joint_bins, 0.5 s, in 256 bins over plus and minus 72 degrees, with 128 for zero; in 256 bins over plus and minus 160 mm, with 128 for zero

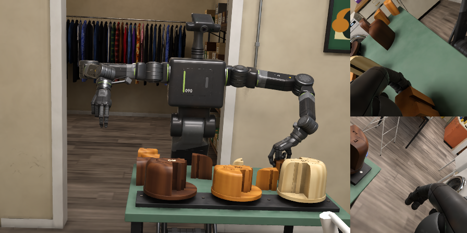R joints 100 89 -98 116 73 -60 32, 418 -418 264, 0 0 -100, 100 0 0, 70, tips 15 4 125, 24 89 126, 7 89 125, -9 40 66, -22 39 60. L joints 72 81 -102 96 127 -58 -98, 313 384 73, 0 0 -100, 3 100 0, 42, tips 15 -18 124, 24 -74 125, 6 -75 125, -10 -40 65, -21 -39 59. Torso joints 385. Base. Camera 2022 -219 623, -98 6 -20, 5 100 5

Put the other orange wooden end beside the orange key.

128 128 128 128 128 128 128 185 128 128 128 128 128 128 128 128 128 128 128 128 128 128 128 131 130 130 131 126 126 134 69 129 118 122 128 135 126 127 134 126 128 128 125 129 128 127 128 128 128 128
